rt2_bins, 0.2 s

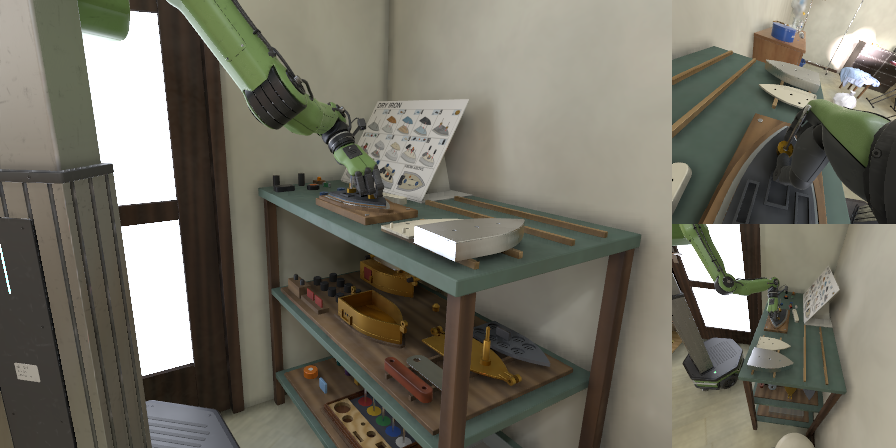R 323 -517 838, 14 -26 -96, -84 -55 2, 9, tips 16 29 107, 18 63 108, 6 44 66, -10 40 59. Base. Camera -694 -644 1050, 94 20 -26, 21 -98 -1

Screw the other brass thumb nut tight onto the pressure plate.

0 128 128 128 126 131 103 227 127 124 129 128 132 129 128 128 129 128 128 130 128 128 128
